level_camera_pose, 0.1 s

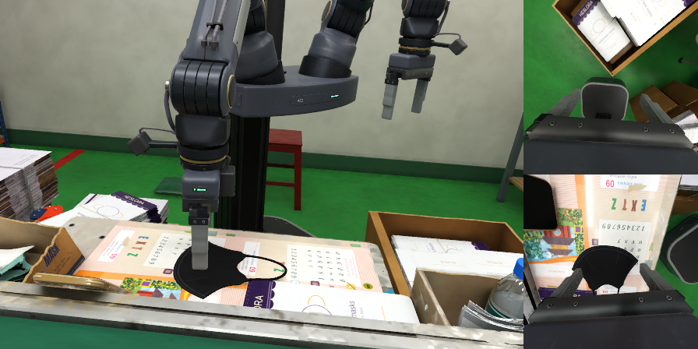R -70 320 512, 0 100 0, -7 0 100, 106. L 325 186 865, 0 100 0, -76 0 -65, 110. Camera 1062, 2 38 92, 100 -6 0
R482580378500600500493500600106 L581546466500600500424500435110

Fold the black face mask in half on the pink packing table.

R482586378500600500493500600106
